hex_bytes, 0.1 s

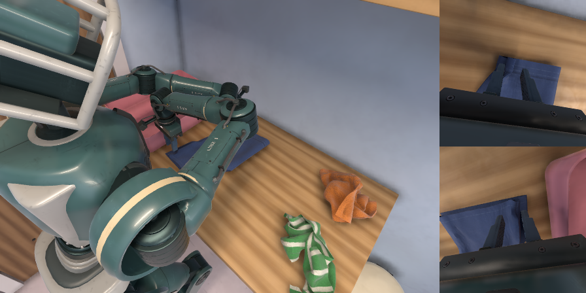R -173 645 622, 1 100 0, -67 0 75, 31. L 119 657 761, 38 90 24, 66 -8 -75, 30. Base. Camera 1475, 1 72 69, 100 -2 0

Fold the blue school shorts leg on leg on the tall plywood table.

7FC8048207EA7FB800B7D80180E81B813804809BB0800800800
